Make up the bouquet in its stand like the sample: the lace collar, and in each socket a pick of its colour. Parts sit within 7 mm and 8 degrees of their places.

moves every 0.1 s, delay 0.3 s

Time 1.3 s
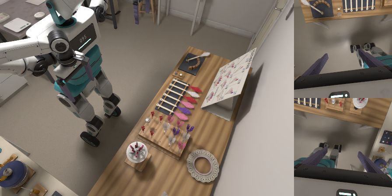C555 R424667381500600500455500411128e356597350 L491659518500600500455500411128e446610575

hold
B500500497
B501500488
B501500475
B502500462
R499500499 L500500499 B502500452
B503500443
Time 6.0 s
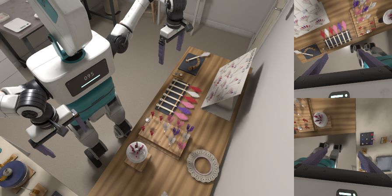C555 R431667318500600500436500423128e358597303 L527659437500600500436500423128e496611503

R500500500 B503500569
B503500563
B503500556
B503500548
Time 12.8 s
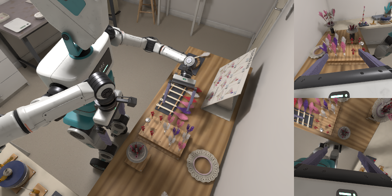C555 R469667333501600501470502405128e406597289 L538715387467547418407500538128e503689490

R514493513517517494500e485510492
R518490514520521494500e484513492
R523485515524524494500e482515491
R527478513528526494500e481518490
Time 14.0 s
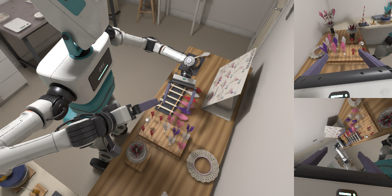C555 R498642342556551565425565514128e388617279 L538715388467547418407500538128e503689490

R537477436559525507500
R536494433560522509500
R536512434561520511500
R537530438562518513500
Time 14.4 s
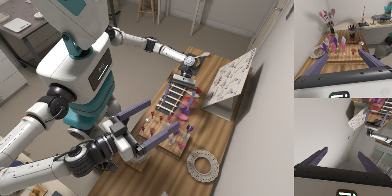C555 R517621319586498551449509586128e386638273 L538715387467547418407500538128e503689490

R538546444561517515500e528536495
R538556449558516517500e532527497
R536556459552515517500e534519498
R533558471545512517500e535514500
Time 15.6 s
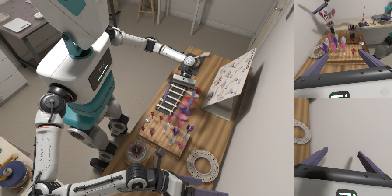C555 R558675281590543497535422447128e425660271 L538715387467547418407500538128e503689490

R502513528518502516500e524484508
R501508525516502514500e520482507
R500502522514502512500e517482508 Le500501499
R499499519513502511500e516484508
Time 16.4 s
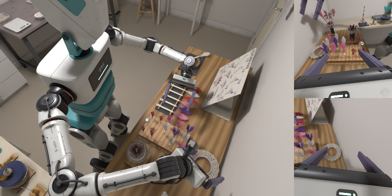C555 R560687304564573525553482417128e444646278 L538715387467547418407500538128e503689490

R499495507505501504500e506492504
R500496505503501503500e503494503 L500501500500500501500
R500497503502501502500e502496502
R500499501
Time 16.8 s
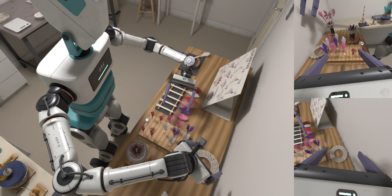C555 R560684309557576531551497414128e448641280 L538715388467547418407500538128e503689490

hold
hold
R501501501500500500479
R503509502
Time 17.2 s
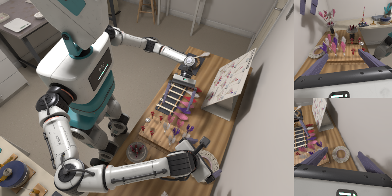C555 R560683310555577533550500414128e448640281 L538715387466547418407500538128e503689490

R506520503
R509534505
R513544507
R515550508e514520509
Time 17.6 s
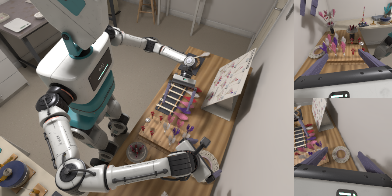C555 R561687311555577533550501414118e450642281 L538715388466547418407500538128e503689490

R515552509499500499500e516521511
R515552509e516524513
R515552508e518526516
R515552508e518528519
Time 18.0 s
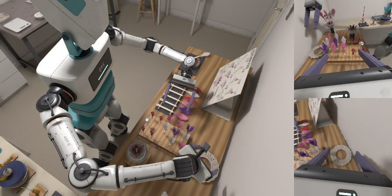C555 R567708314555577532551500414107e456651285 L538715388466547418407500538128e503689490

R514551508e516529521
R513546507e514526523
R510541505e513524523
R506530503
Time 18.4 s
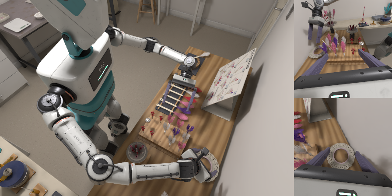C555 R574731318555577532551500414107e463663293 L538715387466547418407500538128e503689490

R503520501
R501510500
hold
hold
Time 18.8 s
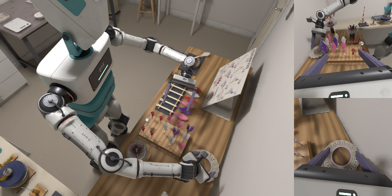C555 R577745320556577532551500414107e468672301 L538715388466547418407500538128e503689490

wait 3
R499501500
R498503501
R498505501
R498505501
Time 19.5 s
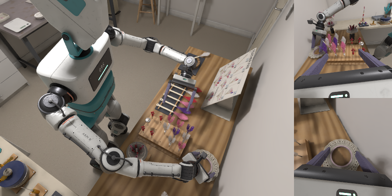C555 R577746320556577532550499414107e467672302 L538715388466547418407500538128e503689490

R499505500
R499505500
R500505500
R500504501
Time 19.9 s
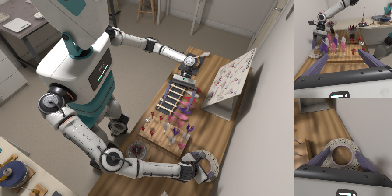C555 R576748320556577532550499414107e467673301 L538715388466547418407500538128e503689490

R500505500
R500506500
R500500500
hold
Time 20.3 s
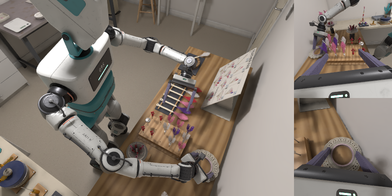C555 R576750320556576532550499414107e467674302 L538715388466547418407500538128e503689490

hold
hold
hold
hold
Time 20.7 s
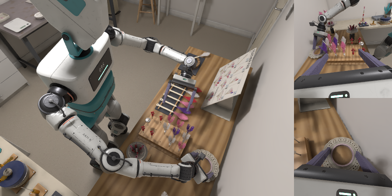C555 R576750320556577532551500414107e467674302 L538715388466547418407500538128e503689490

R500501500500500500490
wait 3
R501500499
R500493499
R500482499500500500497
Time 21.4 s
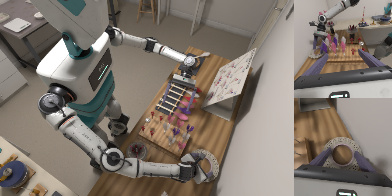C555 R576750320556577532551500414099e467674302 L538715388466547418407500538128e503689490

R501466500500498500500
R500454501500496500500
R500447501500496500500
R499445500500496500500e497471489
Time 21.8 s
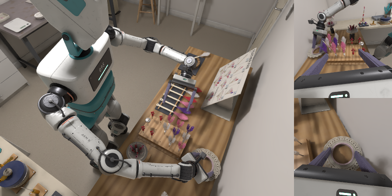C555 R576744320555577533551500414098e466672300 L538715387466547418407500538128e503689490

R494446501500495500500e495470488
R486449502500494500500e488472484
R472459503500493500500
R458472504500493500500
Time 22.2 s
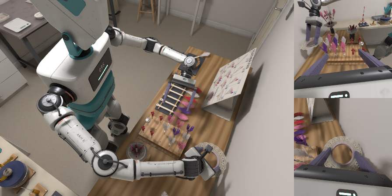C555 R575718320553577536557499418098e464658293 L538715388466547418407500538128e503689490

R449485505501494500500
R445496506501494500500
R445501506500494500500e456497475
R444502506501494501500
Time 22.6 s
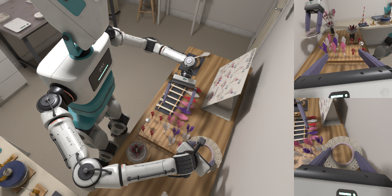C555 R558705322550577541564499423098e451651281 L538715388466547418407500538128e503689490

R444501506501494501500
R444502505500494501500
R444503505500494501500
R444502506501493501500
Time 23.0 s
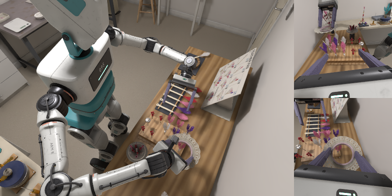C555 R534705324547576545570499429098e431651272 L538715388466547418407500538128e503689490

R444502506501493500500
R444502506500494500500
R448505505500495501500
R455508505501496501500
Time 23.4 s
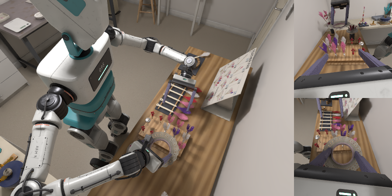C555 R509706327542576549576499435098e410651269 L538715388466547418407500538128e503689490

R467509503
R479509502
R490506501
R497503500
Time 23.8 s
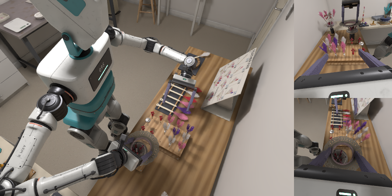C555 R490708329540576551579499439098e392651270 L538715388466547418407500538128e503689490

hold
R500500500
hold
R500502500
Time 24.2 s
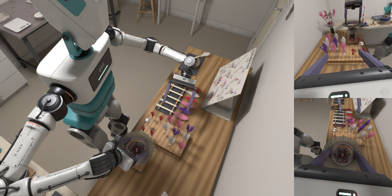C555 R487710329539576551579500439098e390651271 L538715388466547418407500538128e503689490

R501504499500500501500
R501505499
R500505499
R500505500
R500505500
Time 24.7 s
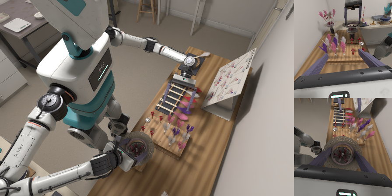C555 R487711329539577551580500439098e391651270 L538715388466547418407500538128e503689490

R500506500
R500506500
R500505500
R500505500
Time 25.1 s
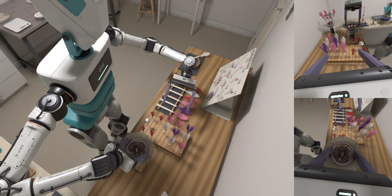C555 R487714329539577551579500439098e391651270 L538715388466547418407500538128e503689490

R500505500
R500505500
R500505500
R500506500
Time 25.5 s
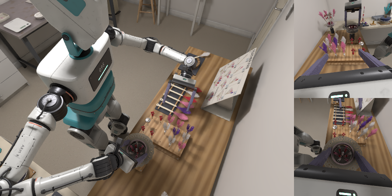C555 R488716329539577551580500439098e391651270 L538715388466547418407500538128e503689490

R500506500
R500505499
R499505499
R499505500
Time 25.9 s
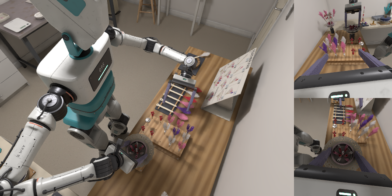C555 R488719329539577551580500439098e392652270 L538715388466547418407500538128e503689490

R500505500
R501505500
R500504500
R500500500
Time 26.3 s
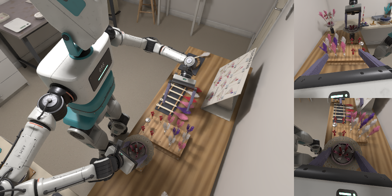C555 R487721329539577551580500439098e392652270 L538715388466547418407500538128e503689490

hold
hold
hold
hold
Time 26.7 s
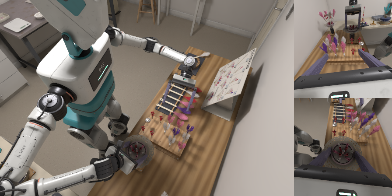C555 R487721329539577551580501439098e392652270 L538715387466547418407500538128e503689490

hold
R500500499500500500507 L500500500500500500460
L500500500500500500460
L500500500500500500460
L500500500500500500460
L500500500500500500460
L500500500500500500460
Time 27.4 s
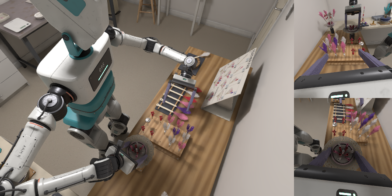C555 R487721329539577551580500439098e392652270 L538715388466547418407500538107e503689490

L500500500500500500460
L500500500500500500460
L500500500500500500470
hold
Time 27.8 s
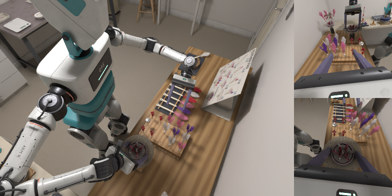C555 R487721328539577551580500439105e392652270 L538715388466547418407500538061e503689490

R500498500 L500502500
R500490500 L500509499
R500482500 L499518497
R500479500501501500500 L496529493
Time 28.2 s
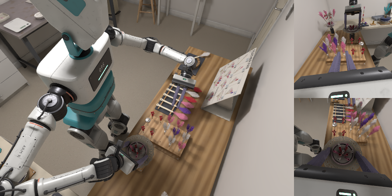C555 R487721328539577551580500439105e392652270 L538715388466547418407500538020e503689490

R500482498502502500460 L494534487
R499490494504506500460 L492532483
R498497490506511500460 L493525483
R497501488508514500500 L494517486
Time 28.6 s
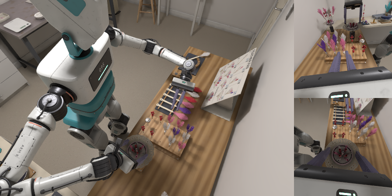C555 R487713328539576551579501438105e390651271 L537724385466547418408500538020e501694487

R497503486509515500460 L496509490
R497504485510516501460 L498504496
R497504485510516501460
R497504485510516500460 L500500500
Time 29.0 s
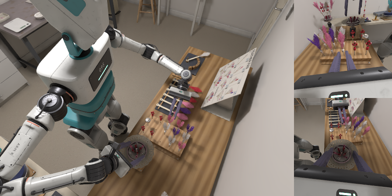C555 R486712324548571551567508426065e381649273 L534734379466547418408500538020e500698482

R497504485509516500460
R496504485509516501462
R496504485509516501500
R497504485510516501500
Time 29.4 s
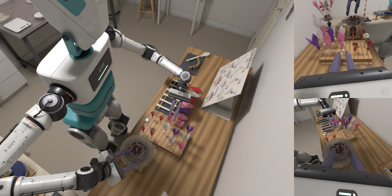C555 R485714317560564548547520414034e373647277 L534735378466547418407500538020e500698482

R497503485510516500500
R497503484509516500500
R497504484509516501500
R497504485509516501500
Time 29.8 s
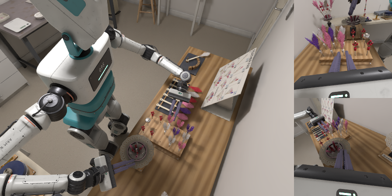C555 R483715310570558541525534409003e367646281 L534734378466547418407500538020e500698482

R497504485509516500500
R496504485510516500500
R496504485510516501500
R497504485509516501500
